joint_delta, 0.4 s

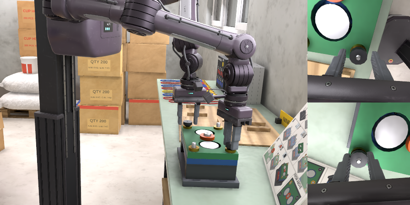R joints 85 17 -106 49 -74 8 85, 617 -174 132, 0 0 -100, -63 77 0, 29. L joints 106 -3 -131 90 -48 16 -62, 448 -20 134, 0 0 -100, -90 -43 0, 46. Torso joints 842. Base. Camera 691 -1115 491, -31 92 -26, 94 33 3

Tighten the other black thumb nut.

R501500499500500501496517 L500500500500500500500500 B500500500
